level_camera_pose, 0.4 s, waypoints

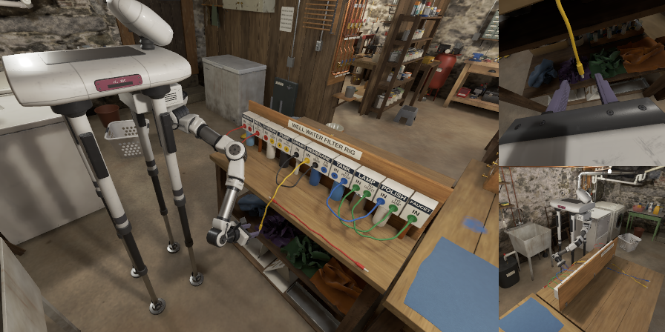R 49 883 702, 66 49 57, 66 0 -75, 48. Base. Camera 1625, 2 59 81, 100 -4 0
R512721425566549557566500425048 B500500500

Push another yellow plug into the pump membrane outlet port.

R522726434566549557565500424034
